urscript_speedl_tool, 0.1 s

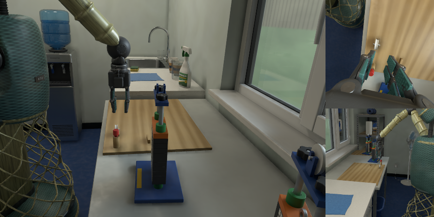R -156 344 926, 1 100 -1, 100 -1 7, 35. Base. Camera 494, 1 35 94, 100 -4 0

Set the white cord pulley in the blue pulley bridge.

speedl(in_tool([0.075, -0.050, 0.097, 0.00, -0.01, -0.25]), a=5)
rq_move(176)
set_base([0.000, 0.000, 0.00])
